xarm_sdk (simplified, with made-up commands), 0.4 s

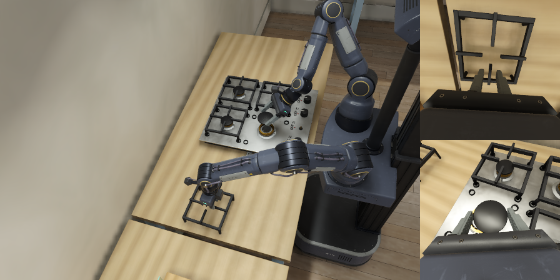R 442 -32 945, 61 30 -73, 45 -89 0, 75. L 548 438 917, 0 0 -100, -6 -100 0, 26. Base. Camera 220 990 2180, 28 -54 -80, -94 -32 -12
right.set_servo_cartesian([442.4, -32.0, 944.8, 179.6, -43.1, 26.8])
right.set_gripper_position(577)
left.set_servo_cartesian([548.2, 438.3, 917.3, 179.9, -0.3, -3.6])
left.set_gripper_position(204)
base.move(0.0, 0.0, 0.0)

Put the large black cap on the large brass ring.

right.set_servo_cartesian([433.2, -4.5, 924.2, 180.2, -43.3, 29.4])
right.set_gripper_position(456)
left.set_servo_cartesian([548.2, 438.6, 917.1, 179.8, -0.3, -3.6])
base.move(0.0, -0.1, 0.0)
